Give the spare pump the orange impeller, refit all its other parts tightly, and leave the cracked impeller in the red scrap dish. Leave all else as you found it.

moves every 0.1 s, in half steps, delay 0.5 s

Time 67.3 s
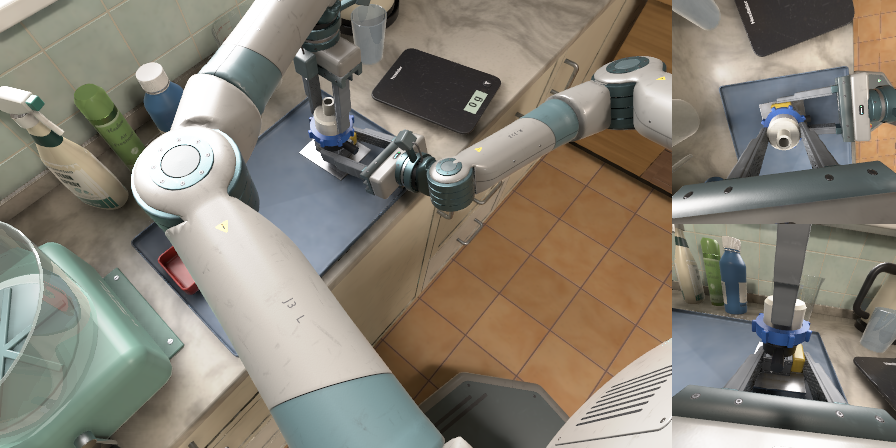C560 R485674394428530562565500576066e610644387 L484654392500600500572500431056e459589310

hold
L501500497500502500500
L501506497500506500500
L501516497501508502500
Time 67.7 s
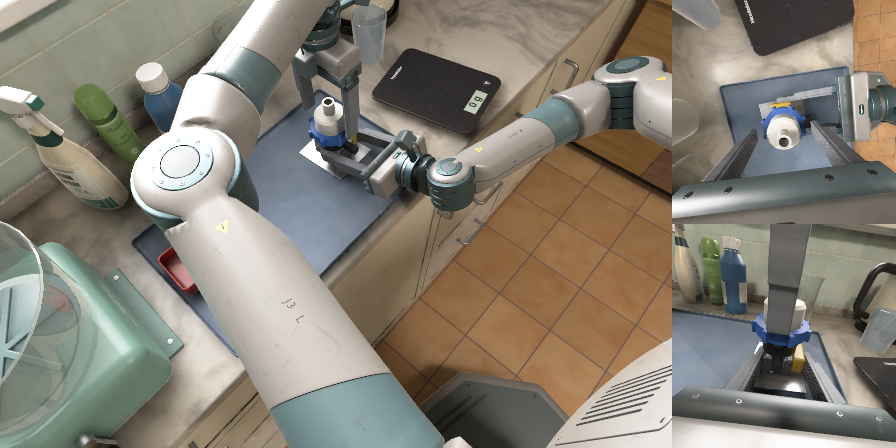C560 R485674395428530562565500576066e610644387 L484654392500600500572500431105e459589310

L503524496501508502500
L503528496500506500500
L500524496
L500516496
hold
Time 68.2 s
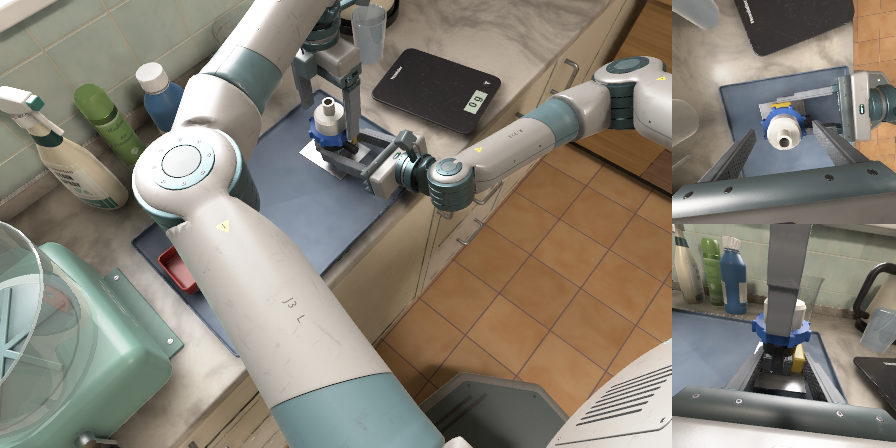C560 R485674394428530562565500576066e610644387 L484655392500600500571500430105e459590310

hold
hold
L501498497500500500460
L501498497500500500460
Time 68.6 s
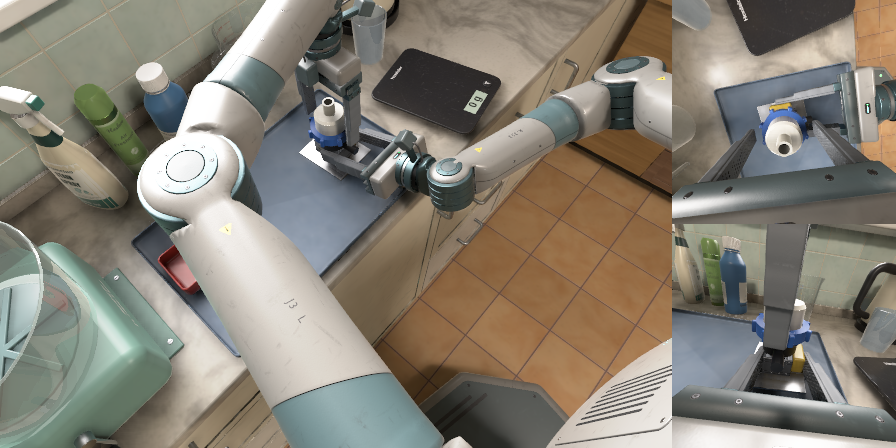C560 R485674394428530562565500576066e610644387 L484660392500600500569500428105e459593310

L501498497500500500460
L501498497501500502490
L501498497501500502490
L501498497501500502490
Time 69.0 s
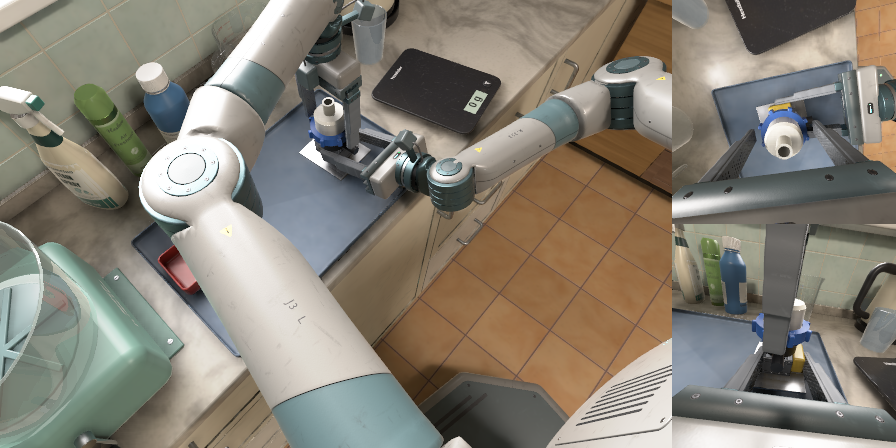C560 R485674394428530562565500576066e610644387 L484660392500600500569500428099e459593310

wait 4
L499498498500518500500
L499500498501538502500
L499500498503576501500e502502504
L500500496502608499500
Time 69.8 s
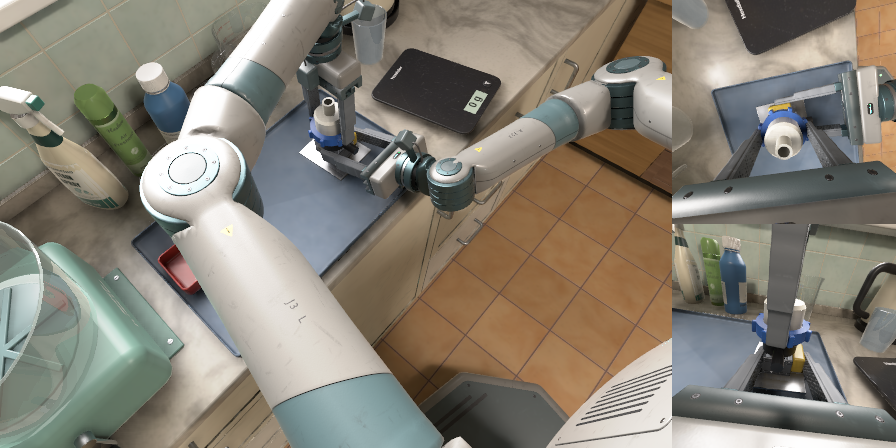C560 R485674395428530562565500576066e610644387 L484660392500600499569500428078e460593310

L500502496502632499500
L500502496502642499500
L500502496502646499500
L501502497502648499500
L501502497502648499500e502500504
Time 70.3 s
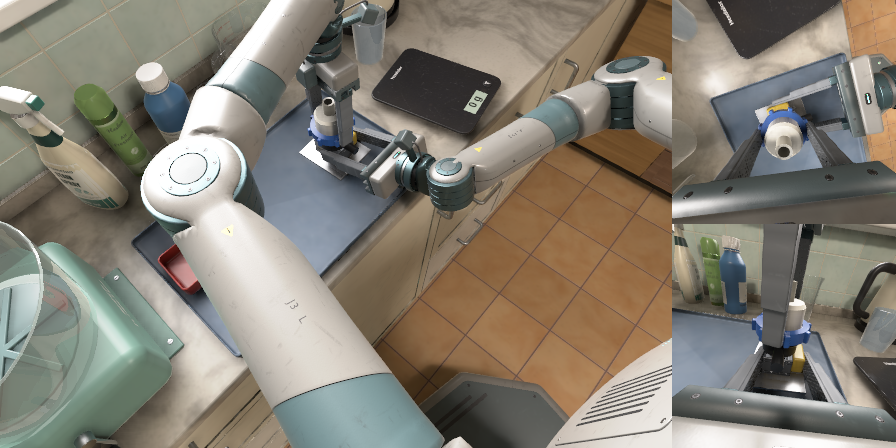C560 R485674395428530562566500576066e610644387 L484660392500600499555500417078e460593310

R501496497 L501502497502648499500
L501502497502648499500
L501502497502648499500
L501502497502646499500
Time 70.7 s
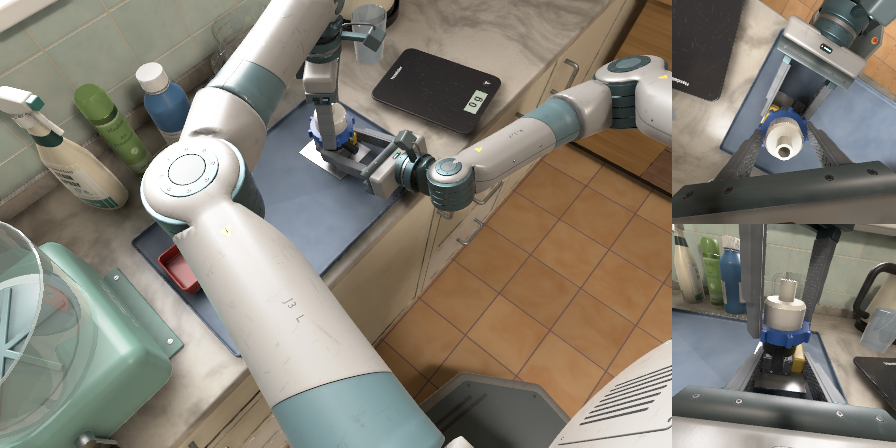C560 R485674394428531562566500576066e610643387 L484660392500600500473500404078e460594310

L500502496502646499500
L500502496500646500500e502500504
L500502496499648498500
L500502496499648498500
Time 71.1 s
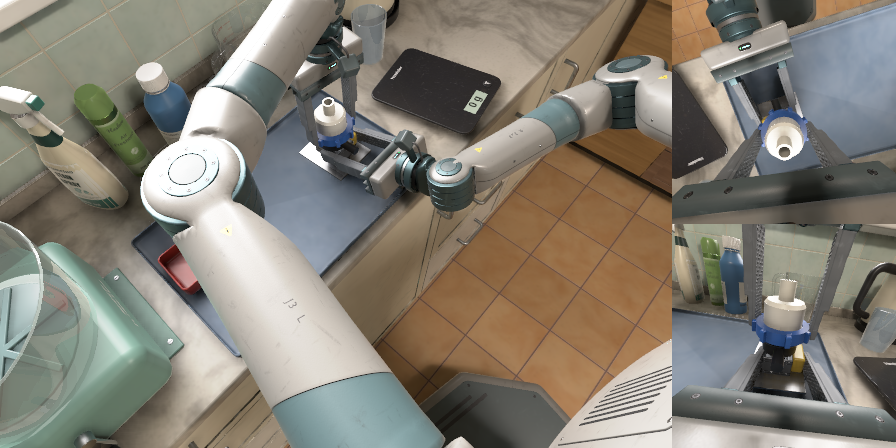C560 R485674394428530562566500576066e610643387 L484661392500600500416500445078e460593310

L498502496499648498500e505502504
L498502496499648498500
L500502496500648500500
L500502496500648500500
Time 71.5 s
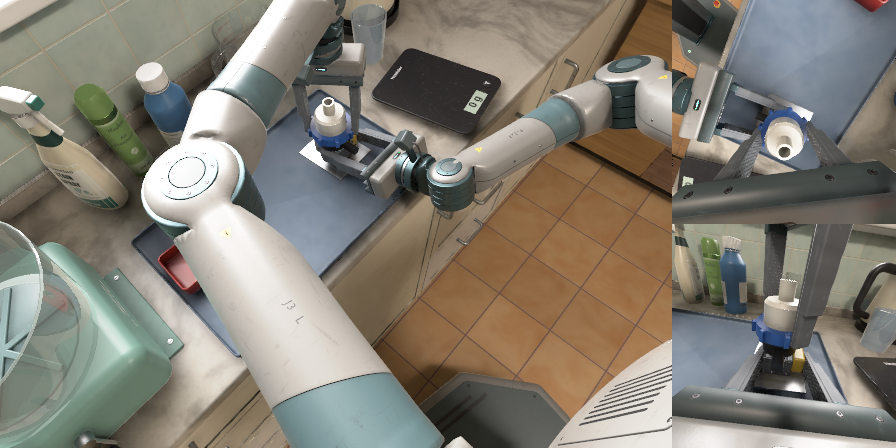C560 R485674394428530562565500576066e610643387 L484661392500600500403500523078e459594310

Re498500501 L500502496500648500500e506502503
L498502496500646500500
L498502496500646500500
L498502496498646501500
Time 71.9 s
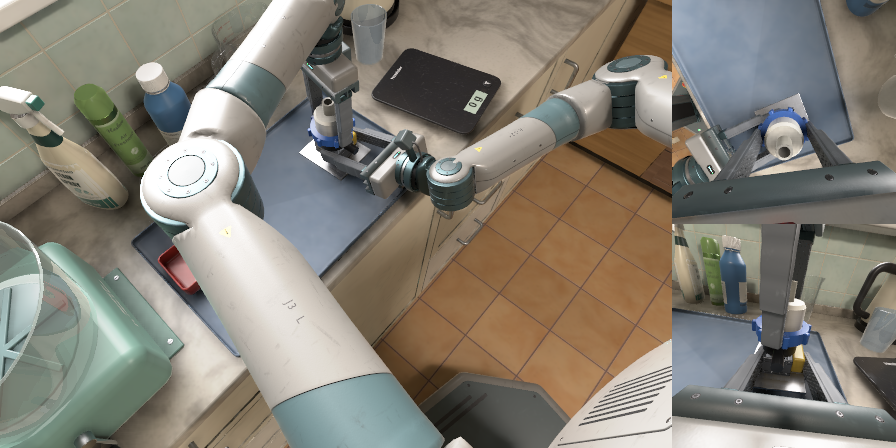C560 R485674394428531562565500576066e610643387 L484661392500600500460500592078e459594310

Re496498502 L498502496498648501500e508502507
L498502496500648500500
L498500496500644500500
L499500498500618500500
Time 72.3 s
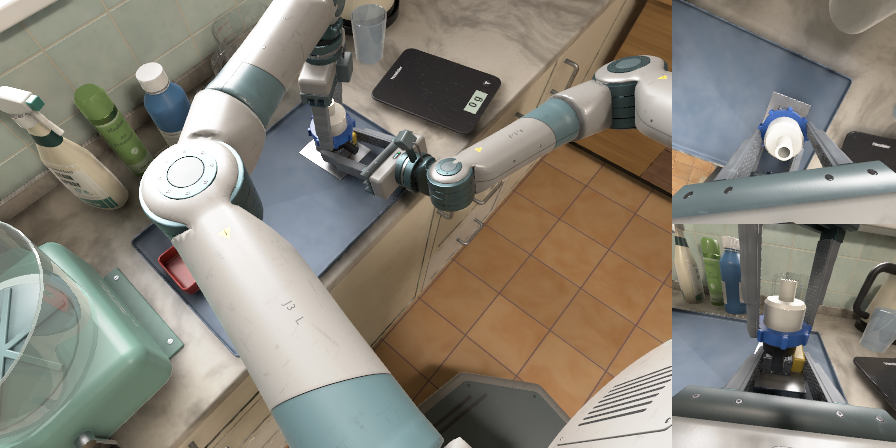C560 R485674394428530562565500576066e610644387 L484661392500600500540500592078e459594310

L499500498500588500500
L501500497501552502500
L500500496501526502526
hold
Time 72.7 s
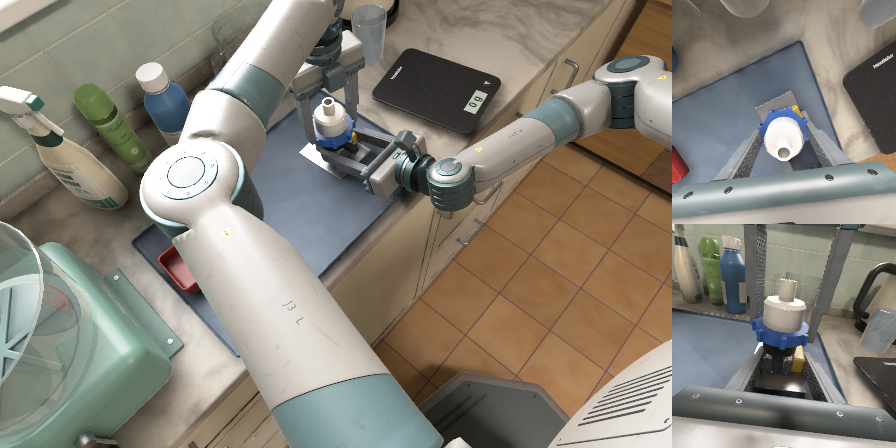C560 R485674394428530563566500576066e610644387 L484661392500600500594500533078e459594310

hold
hold
L501498497500500500500
hold
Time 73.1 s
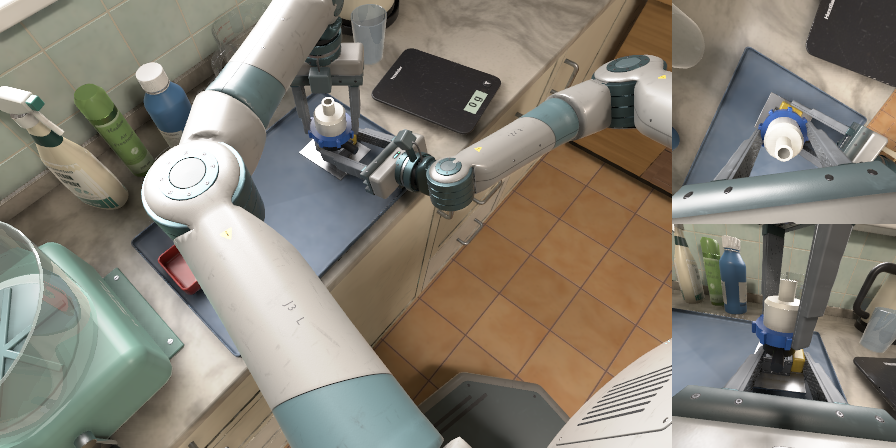C560 R485674395428530562566500576066e610644387 L484661392500600500599500488078e459594310

L501498497
hold
hold
L500496496500484500500
Re496498502 L500496496500462500500e506496503
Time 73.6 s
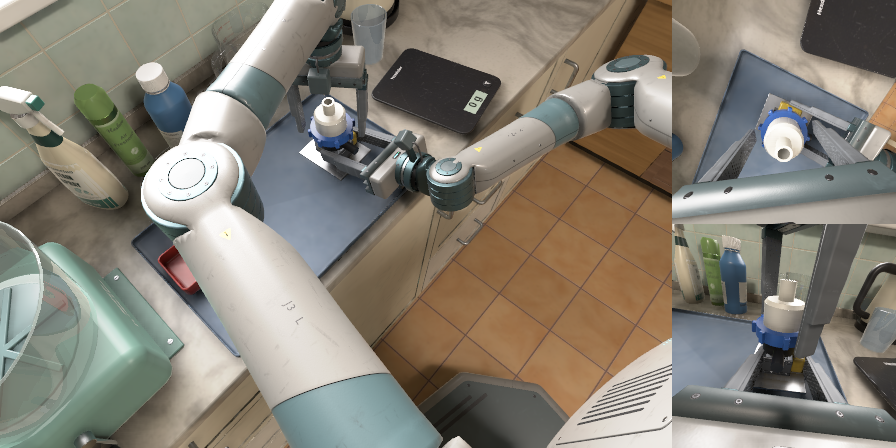C560 R485674395428530562565500576066e610644387 L484661392500600500599500484104e459595310

L500498496500424500500
L501498497500392500500
L501498497500370500500e508502503
L501498497500360500500
L501498497500356500500
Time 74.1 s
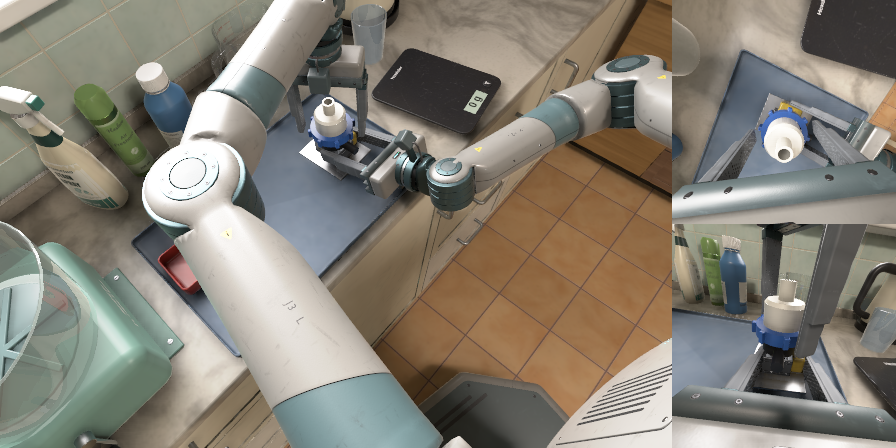C560 R485674395428530562565500576066e610644387 L484661392500600500599500488104e459595310

L503498496500354500500e505502504
L502498495500354500500
L500496496500354500500
Re496498502 L500496496500354500500e506500503
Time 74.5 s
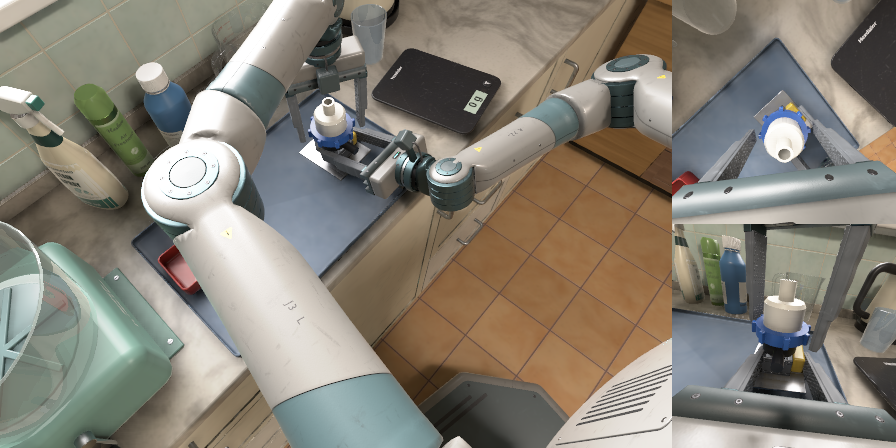C560 R485674395428530562565500576066e610644387 L484661392500600500594500535104e459594310

L501498497500354500500
L501498497500354500500
Re496498502 L501498497500354500500e507500505
L500498496500354500500
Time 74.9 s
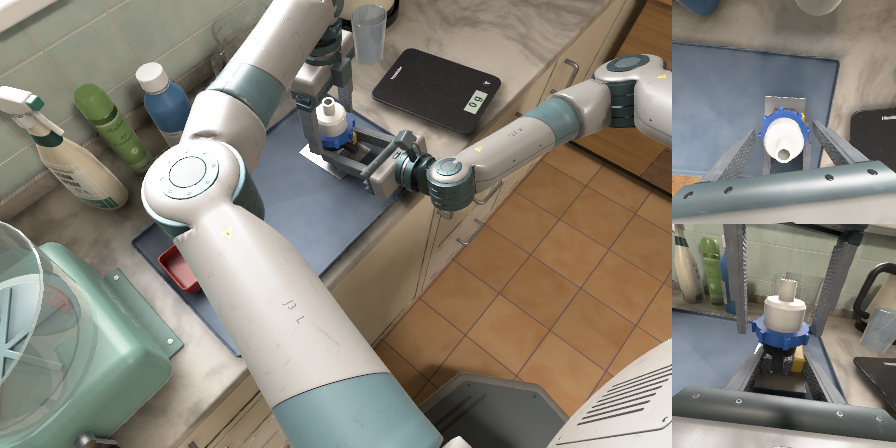C560 R485674395428530562565500576066e610643387 L484661392500600500530500595104e459594310

L500498496500360500500
L501498497500384500500
L501498497500412500500e506502503
Re501504497 L501496497500448500500
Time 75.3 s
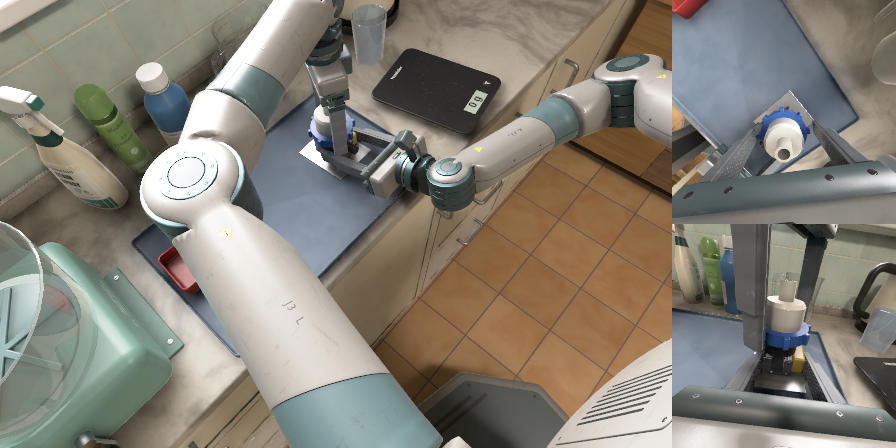C560 R485674394428530562565500576066e610643387 L484661392500600500460500592104e459594310

L500496496500474500500
hold
hold
hold
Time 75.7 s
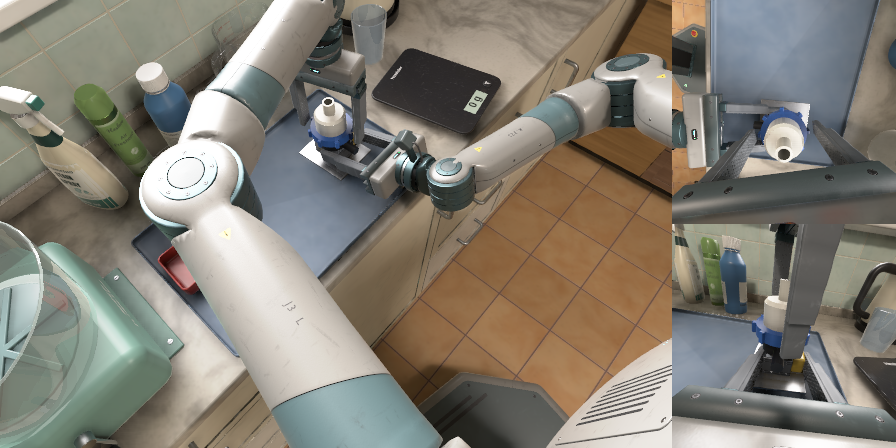C560 R485674394428530562565500576066e610643388 L484662392500600500408500538104e459594310

L501498497500500500460
L501498497500500500460
L501498497500500500460
L501498497500500500490
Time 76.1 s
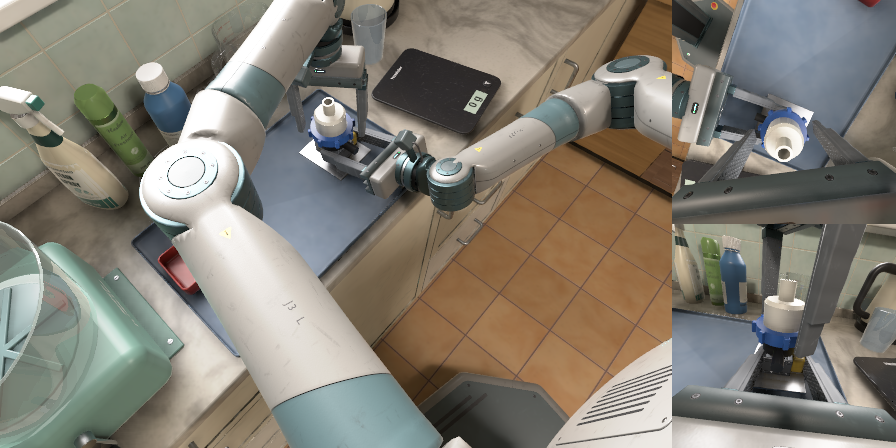C560 R485674394428530562565500576066e610644387 L484661392500600500401500516104e459594310

L501498497500500500490
L501498497500500500490
hold
hold
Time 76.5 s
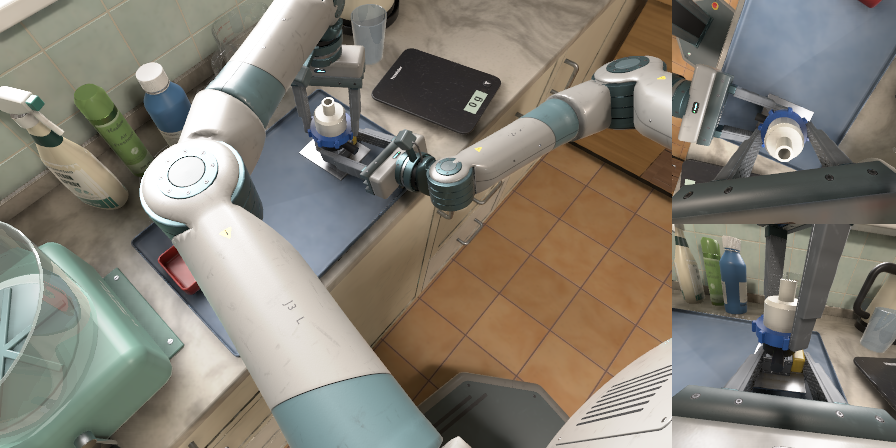C560 R485674395428530562565500576066e610644387 L484661392500600500401500516078e459594310

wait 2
L500498496500524500500
L500498496500548500500
L500498496500580500500e506498503
L500498496500600500500
L501498497500612500500
L501498497500618500500
L501498497500620500500
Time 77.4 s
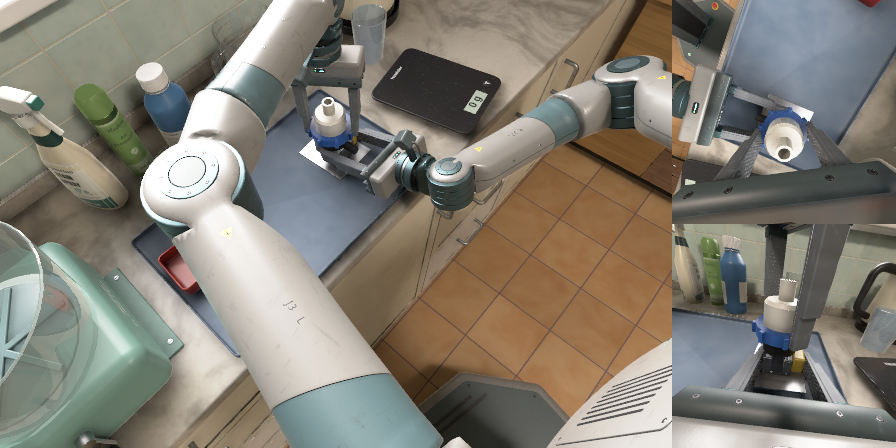C560 R485674395428530562565500576066e610644387 L484661392500600500402500522078e459594310

L501498497500622500500e506504503
L500498496500622500500
L500498496500622500500
L500498496500622500500e505502504
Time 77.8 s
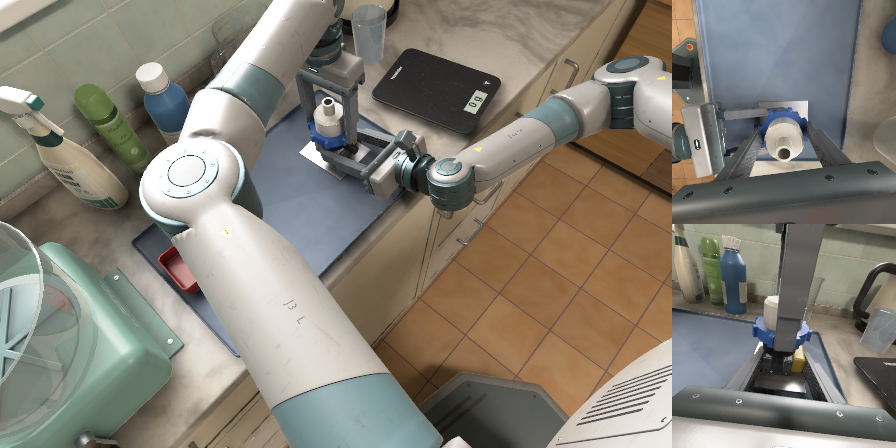C560 R485674394428530562565500576066e610644387 L484661392500600500422500563078e459594310

L500498496500618500500
L500498496500606500500
L500498496500590500500
L501498497500572500500
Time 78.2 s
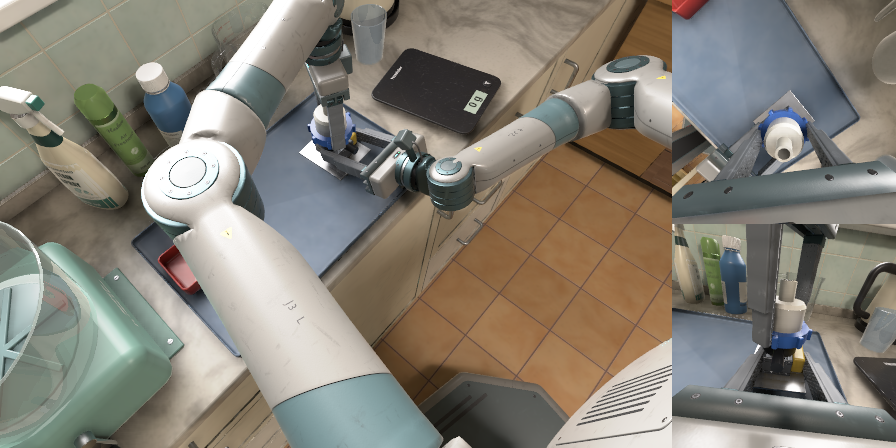C560 R485674395428531562565500576066e610644387 L484662392500600500478500598078e459594310

L501498497500554500500
L501498497500534500500e505498506
hold
hold
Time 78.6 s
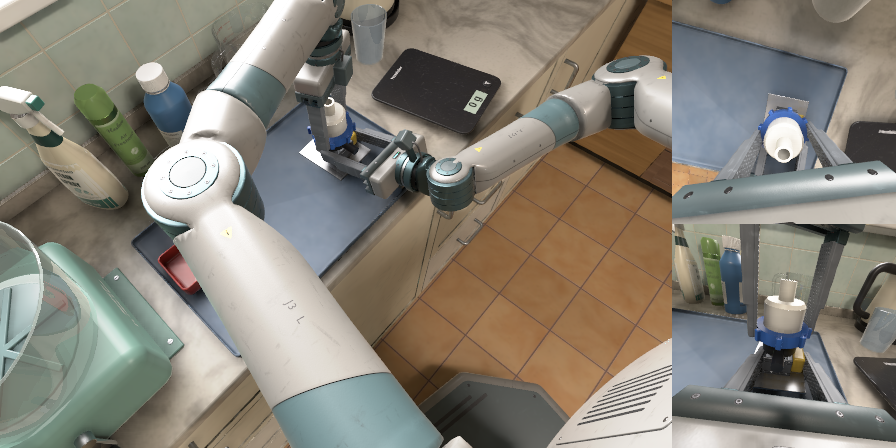C560 R485674394428530562565500576066e610644387 L484662392500600500548500588078e459595310

hold
hold
L500498496500520500500
L500498496500534500500
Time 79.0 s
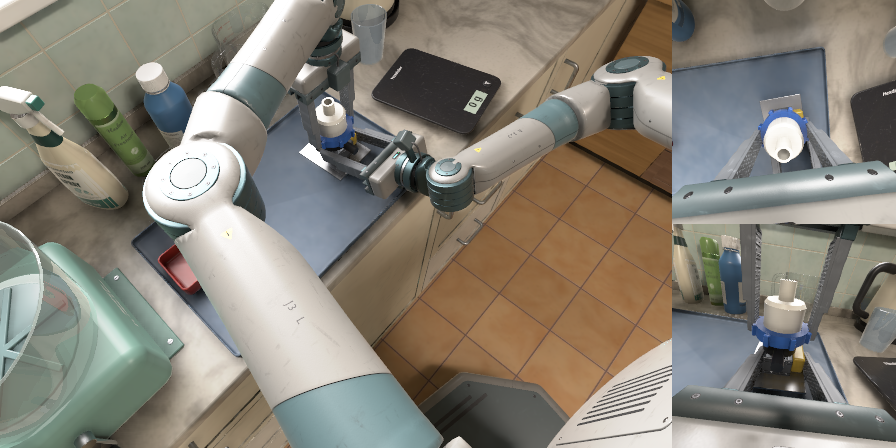C560 R485674394428530563566500575066e610644387 L484662392500600500569500572078e459595310

L500498496500534500500
hold
hold
hold
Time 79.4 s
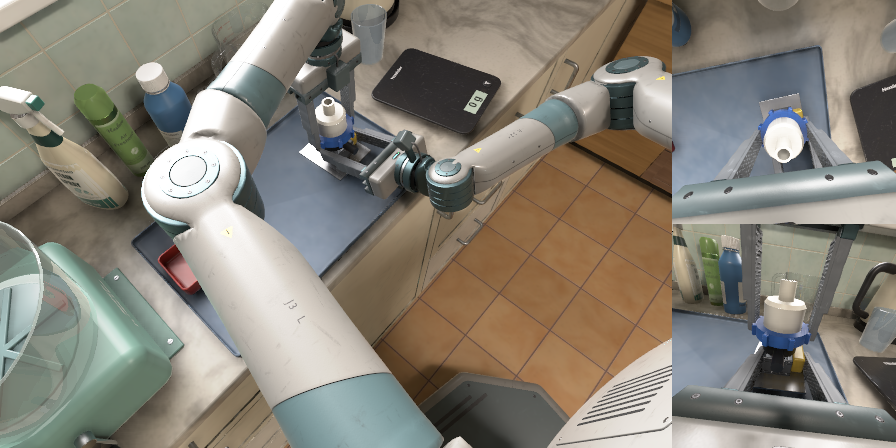C560 R485674395429530563566500575066e610644387 L484662392500600500571500570078e459594310

hold
hold
L500498496500518500500
L500498496500526500500
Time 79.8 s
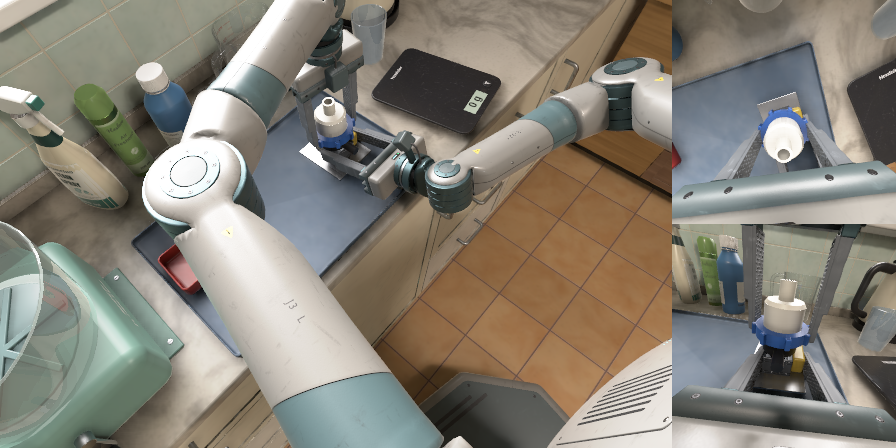C560 R485674395430530564568500574066e609645386 L484662392500600500579500561078e460594310

L498498496500528500500
hold
hold
hold
hold
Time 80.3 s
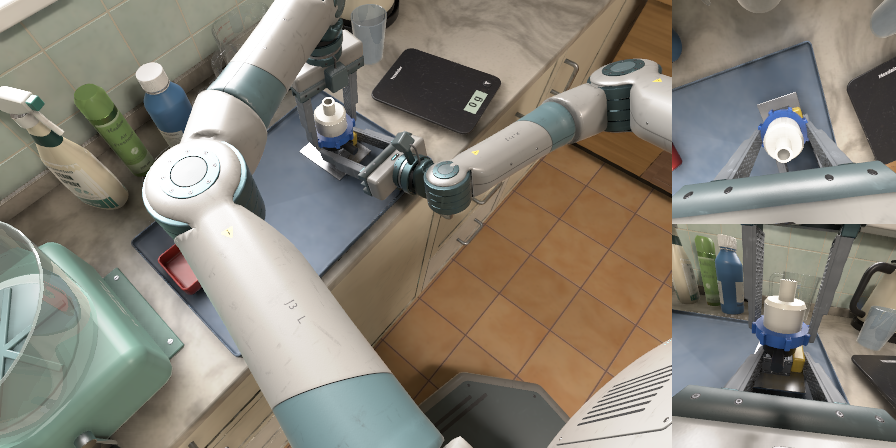C560 R485674395431531565569500573066e609645386 L484662392500600500580500560078e460594310

L499498494500504500500
L499498494500492500500
L499498494500490500500
L500498496500494500540
L500498496500498500540
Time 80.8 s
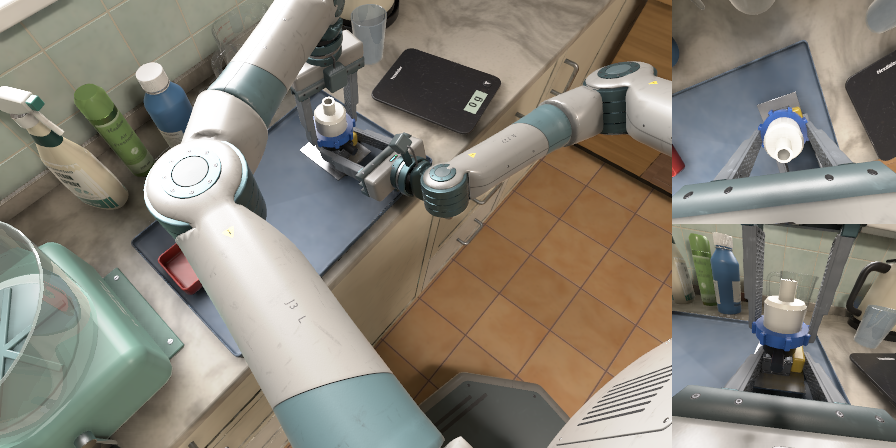C560 R485674395433531567570500571066e607645386 L484662392500600499582500557078e460594310

L500498496500502500540
L500498496500502500511
hold
hold
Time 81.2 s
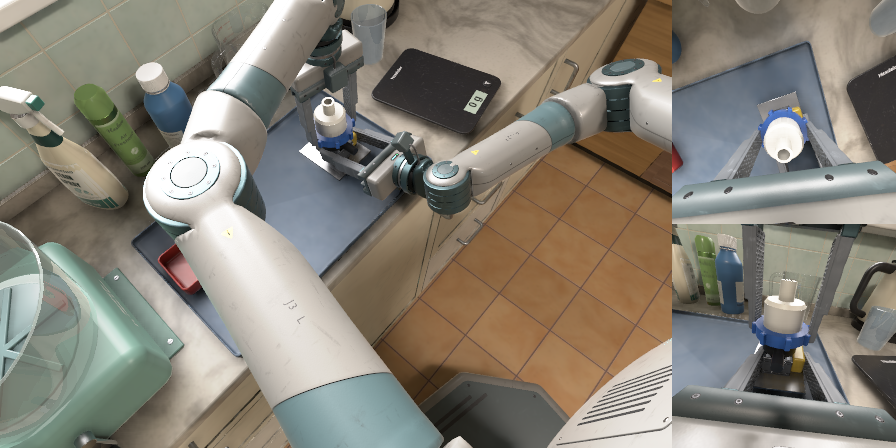C560 R485674395429531564567500574066e610644387 L484662392500600500579500561078e460595310

L501496497
L501488497
L501478497
L501462497
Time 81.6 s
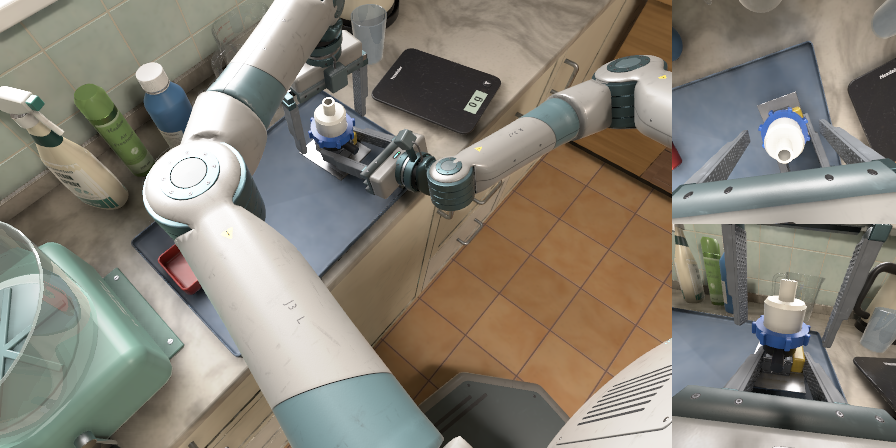C560 R485674395428531562565500576066e611644387 L484662392500600499580500561128e459595310

R501496497500500500531 L501444497e508464503
L501422497e509454504
R501498497 L503404496e513444502
L503392496
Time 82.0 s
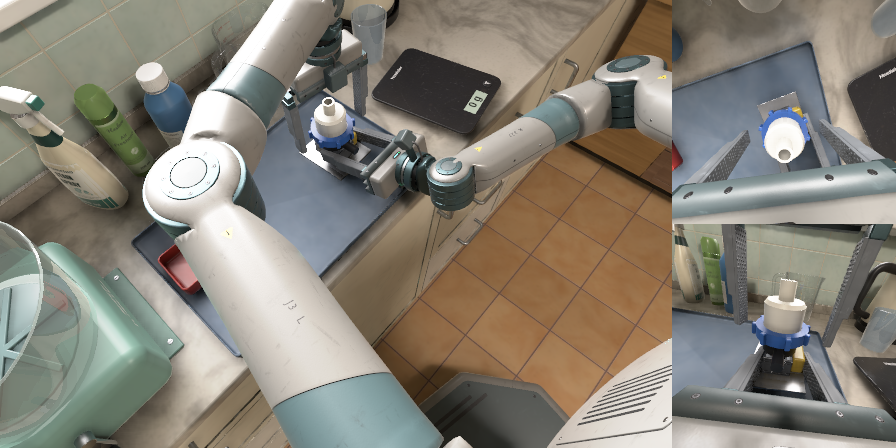C560 R485674395428531562565500576066e610644387 L484661392500600499580500561128e460595310

R503500496 L500394496
R507494492 L500400496
R515490485 L501412497
R529484474 L501426497
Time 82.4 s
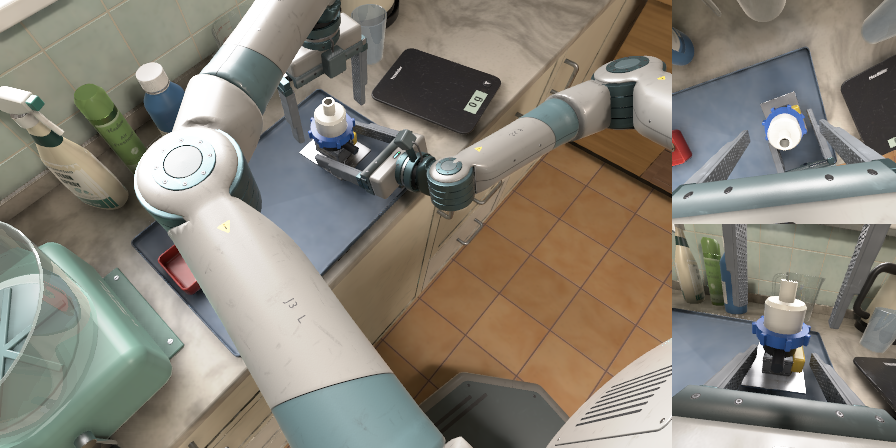C560 R485673395428531562565500576097e610644387 L484650392500600500580500561128e460587310

R544478459 L500440496
R562472445 L500456496
R571468433 L500468496
R574468434
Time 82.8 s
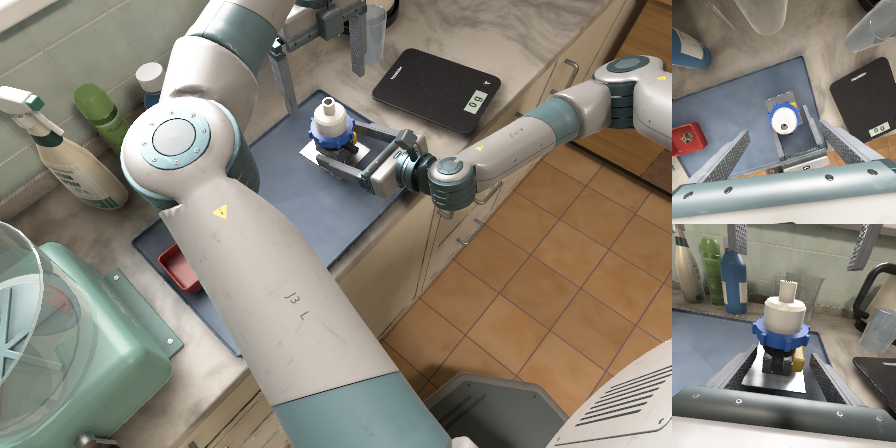C560 R486673394428531562565500576097e610644388 L484636392500600500580500560128e462580310

R569470437
R558474447
R548478457e517500498
R535484468e512498498
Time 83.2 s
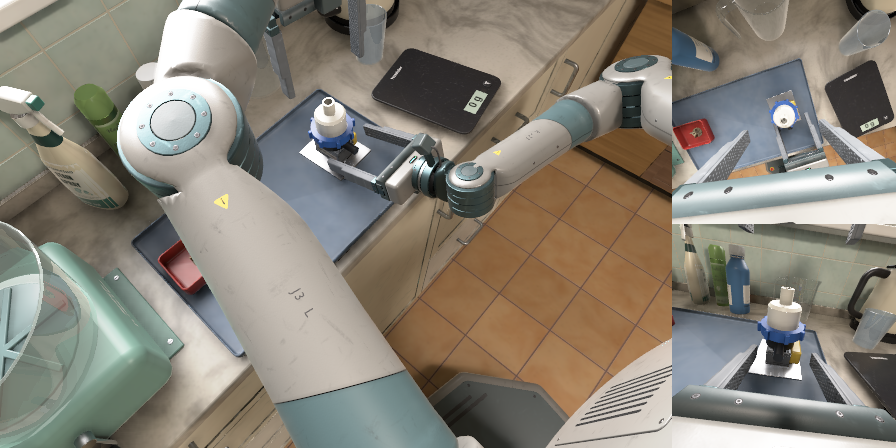C560 R493670388428531562565500576097e614644388 L484627392500600499580500561128e464575310

R524488476
R512492485
hold
hold
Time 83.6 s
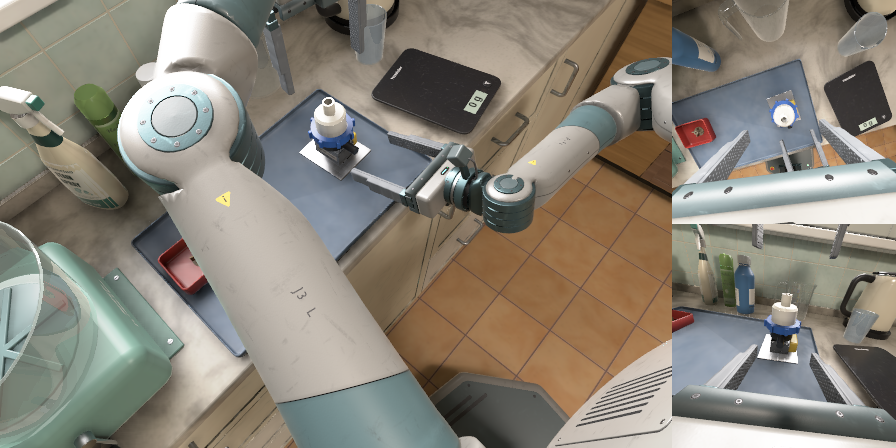C560 R505665378428531562565500576097e620646387 L484625392500600499580500560128e464574310

hold
hold
hold
hold
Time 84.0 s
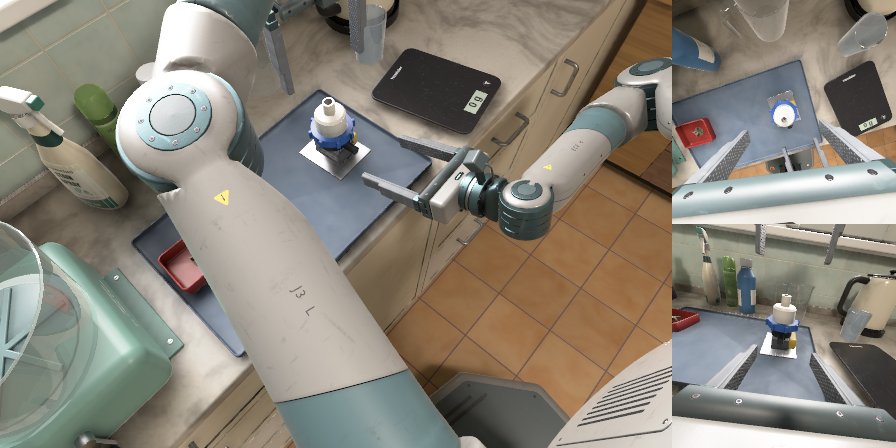C560 R508664375428531562565500576097e621646387 L484625392500600499580500561128e464574310

hold
hold
hold
hold
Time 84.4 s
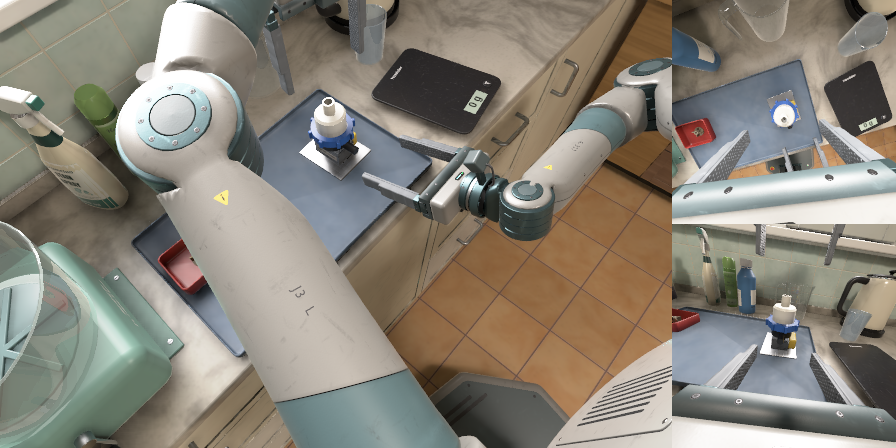C560 R508664375428531562565500576097e621646387 L484625392500600499580500561128e464574310

hold
hold
hold
hold
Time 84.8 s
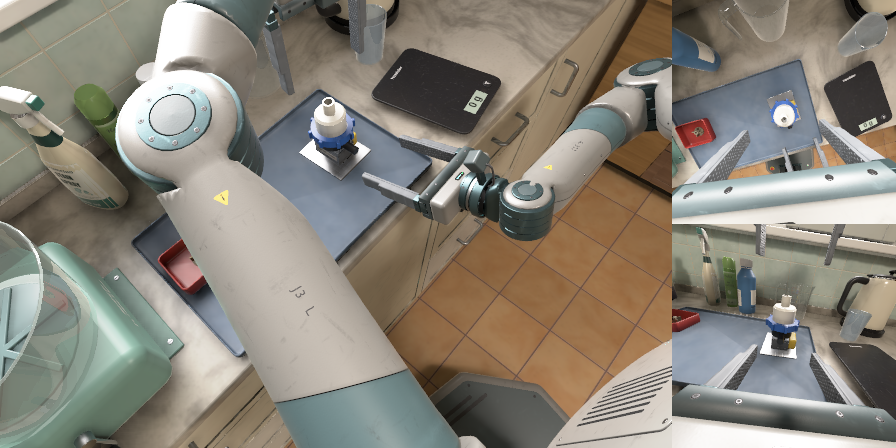C560 R508664375428531562565500576097e621646387 L484625392500600499580500561128e464574310

done
